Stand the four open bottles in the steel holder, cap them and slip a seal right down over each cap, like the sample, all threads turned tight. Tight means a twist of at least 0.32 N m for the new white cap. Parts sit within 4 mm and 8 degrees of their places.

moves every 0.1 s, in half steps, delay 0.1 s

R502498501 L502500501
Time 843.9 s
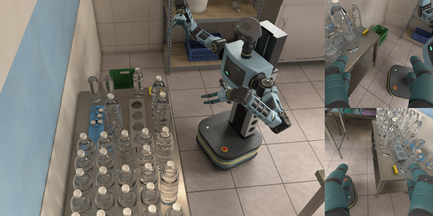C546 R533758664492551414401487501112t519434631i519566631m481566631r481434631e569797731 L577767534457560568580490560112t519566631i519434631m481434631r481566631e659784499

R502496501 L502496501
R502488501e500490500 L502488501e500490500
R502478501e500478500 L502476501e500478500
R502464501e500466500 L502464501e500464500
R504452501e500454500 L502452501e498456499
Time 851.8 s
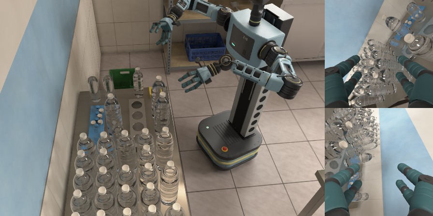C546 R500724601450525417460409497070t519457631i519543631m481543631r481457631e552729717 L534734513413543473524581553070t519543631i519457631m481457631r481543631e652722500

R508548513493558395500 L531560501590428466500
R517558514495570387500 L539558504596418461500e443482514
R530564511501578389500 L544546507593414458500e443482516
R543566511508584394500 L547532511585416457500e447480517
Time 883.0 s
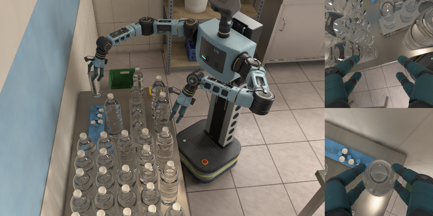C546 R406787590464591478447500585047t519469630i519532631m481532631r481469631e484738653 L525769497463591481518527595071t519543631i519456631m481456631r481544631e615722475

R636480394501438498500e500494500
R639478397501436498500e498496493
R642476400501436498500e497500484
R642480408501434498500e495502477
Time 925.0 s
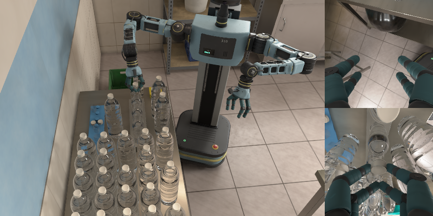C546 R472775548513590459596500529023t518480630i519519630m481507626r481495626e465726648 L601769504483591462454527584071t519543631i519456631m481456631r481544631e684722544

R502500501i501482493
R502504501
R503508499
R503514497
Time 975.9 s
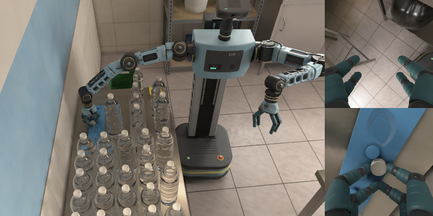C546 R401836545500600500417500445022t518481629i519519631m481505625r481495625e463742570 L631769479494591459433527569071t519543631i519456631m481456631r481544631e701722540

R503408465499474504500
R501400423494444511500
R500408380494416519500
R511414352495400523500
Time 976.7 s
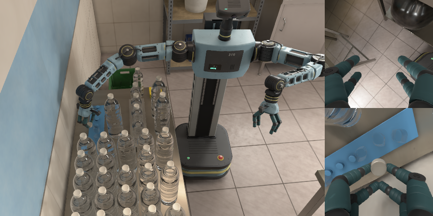C546 R404810516488599493470490405022t518481630i519519631m481505626r481495625e462734573 L631769478494591459433527569071t519543631i519456631m481456631r481544631e701722540

R610398390502442513500
R627404408505442510500
R638410426510436507500
R650420449516424503500
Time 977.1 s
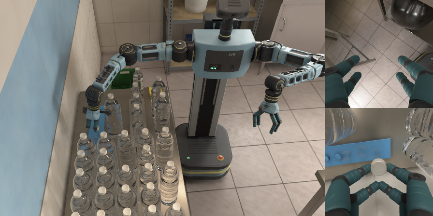C546 R420794497482598489506490401022t518481630i519519631m481505626r481495625e462733572 L632769479494591459433527569071t519543631i519456631m481456631r481544631e701722540

R658430470520412498500
R662444490523398493500
R663454507524390489500
R657466520526388485500
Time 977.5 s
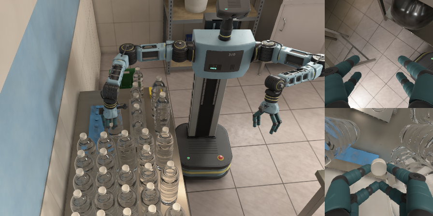C546 R443782490485598491549499413022t518481630i519519631m481505626r481495625e462732571 L632769479494591459433527569071t519543631i519456631m481456631r481544631e701722540

R645474527522394482500
R616484526518412483500
R583490522513436485500
R550496516507462490500
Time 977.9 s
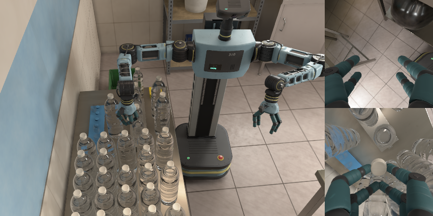C546 R466777493496600497589502454022t518481630i519519631m481505626r481495625e462731571 L632769479494591459433527569071t519543631i519456631m481456631r481544631e701722540

hold
hold
R505500504
hold
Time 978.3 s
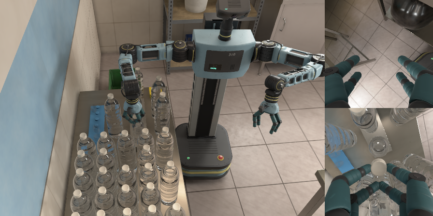C546 R472777495500600500595500469022t518481630i519519631m481505626r481495625e462731571 L632769479494591459433527569071t519543631i519456631m481456631r481544631e701722540

hold
R505502506
R505504512
R508508521t501526489i499460476m500477485
R510510528
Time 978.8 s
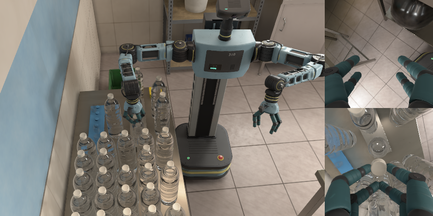C546 R473777495500600500595500470022t518481630i519519631m481505626r481495625e462731571 L632769479494591459433527569071t519543631i519456631m481456631r481544631e701722540

R511512531
R510512528502500501500
R508514521
R506514514502496501500
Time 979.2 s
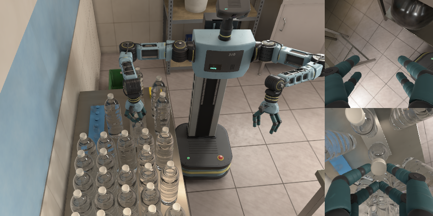C546 R474779500500600500595500470022t519481630i519519631m481505626r481495626e462731575 L632769479494591459433527569071t519543631i519456631m481456631r481544631e701722540

R506512506500480500500
R508508502500458500500
R515504500500426500500
R518504502500398500500
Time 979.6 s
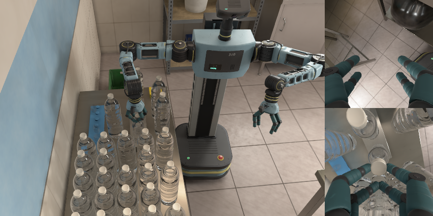C546 R475781501500600501598500478022t519481630i519519631m481505626r481495626e462731576 L632769479494591459433527569071t519543631i519456631m481456631r481544631e701722540

R522502505498376499500
R522502509498364499500
R521504513501360498500
R520504517500358500500
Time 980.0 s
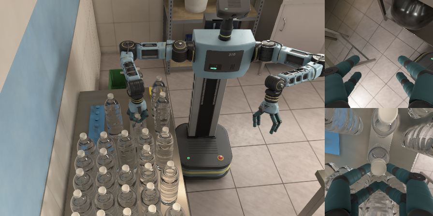C546 R477782501500600500595500530022t519481630i519519631m481505626r481495626e462731576 L632769479494591459433527569071t519543631i519456631m481456631r481544631e701722540

R514504521500362500500
R512504523500366500500
R509504519501384498500
R505506516501406498500
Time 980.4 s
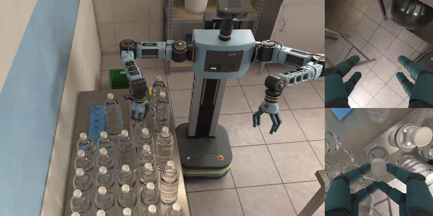C546 R480783504500600500538500593022t519481630i519519631m481505626r481495626e462730578 L632769479494591459433527569071t519543631i519456631m481456631r481544631e701722540

R503504511500440500500
hold
hold
hold
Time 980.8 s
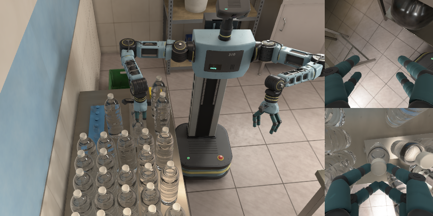C546 R481784506500600501497499600022t519481630i519519631m481505626r481495626e462730580 L632769479494591459433527569071t519543631i519456631m481456631r481544631e701722540

hold
R501504503t499528487i500458472m500475482r500525483
R501508503500502500500t499530485i500456469m500473479r500527480
R502512501500514500500m500472479
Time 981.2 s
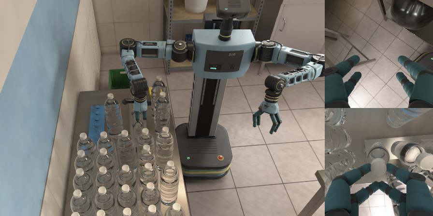C546 R481784506500600501496499600022t519481630i519519631m481505626r481495626e462730580 L632769479494591459433527569071t519543631i519456631m481456631r481544631e701722540

R501514498500532500500t500530485
R499514491501562498500
R496512486501592498500
R493512483501618498500
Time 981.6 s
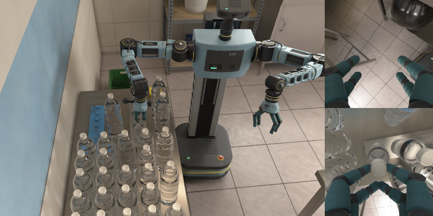C546 R481784505499600500510500599022t518481630i519519631m481505626r481495626e462730579 L632769479494591459433527569071t519543631i519456631m481456631r481544631e701722540

R488512484501634498500
R486512485501642498500
R483512488501644498500
R479512493500646500500
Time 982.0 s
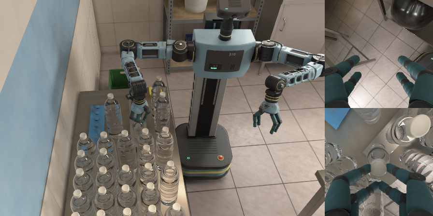C546 R479784502499600501571500571022t518481630i519519631m481505626r481495626e462730576 L632769479494591459433527569071t519543631i519456631m481456631r481544631e701722540

R478514497500646500500
R477514501498646499500
R477514505498646499500
R478512510498646499500e500504513 Le501500498
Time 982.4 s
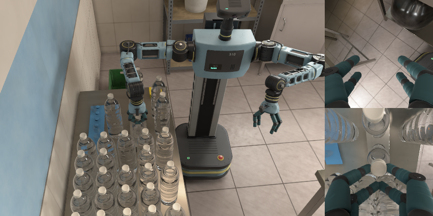C546 R476784501500600501600501498022t518481630i519519631m481505626r481495626e462730576 L632769479494591459433527569071t519543631i519456631m481456631r481544631e701722540

R479512514500646500500
R480514517500646500500
R483514522500646500500
R488512524499646502500
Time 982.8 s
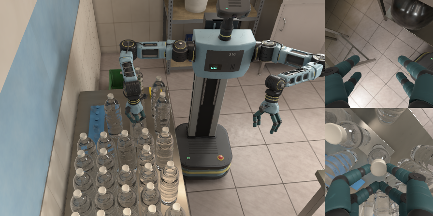C546 R473785502500600501568500427022t518481630i519519630m481505626r481495626e462731578 L632769479494591459433527569071t519543631i519456631m481456631r481544631e701722540

R494512527501646503500
R498512527501646503500
R502512526501646503500
R509512526501646503500e499502516
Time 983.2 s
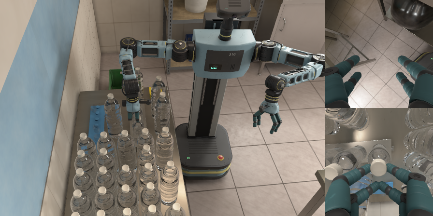C546 R472785506501600500494500400022t518481630i519519630m481505626r481495626e462729582 L632769479494591459433527569071t519543631i519456631m481456631r481544631e701722540

R512512523502646501500
R517512520502646501500
R520512517502646501500
R523512514504646501500
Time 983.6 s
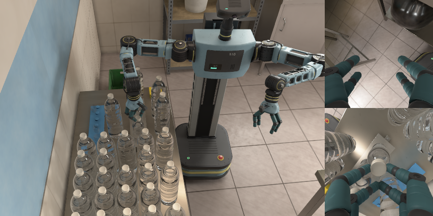C546 R473785509500600499431500428022t518481630i519519630m481505626r481495626e462729585 L632769479494591459433527569071t519543631i519456631m481456631r481544631e701722540

R522512509503646499500
R524512503503644499500
R523512499503642499500
R520512496503626499500
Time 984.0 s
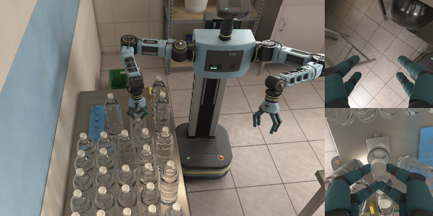C546 R476785510500600499401500510022t518481630i519519630m481505626r481495626e462729586 L632769479494591459433527569071t519543631i519456631m481456631r481544631e701722540

R516512495503604499500
R509512497503568499500
R506512500
hold
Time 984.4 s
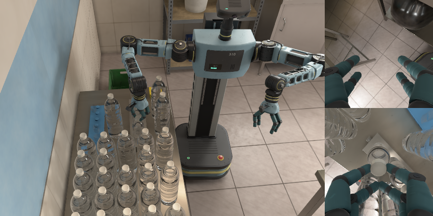C546 R479785509499600499425500566022t518481630i519519630m481505626r481495626e462729584 L632769479494591459433527569071t519543631i519456631m481456631r481544631e701722540

R501512503503506497500
hold
hold
hold
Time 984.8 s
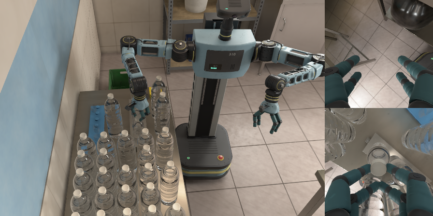C546 R480785509499600499429500570022t518481630i519519630m481505626r481495626e462729584 L632769479494591459433527569071t519543631i519456631m481456631r481544631e701722540

R501504503t500516494i500475489m500485491r500515491
R500496500503498499500t499500500i500500501m500499500r500499500
R500494500t500498500i500502500m500502500r500498500
Rt500496500i500504500m500504500r500496500
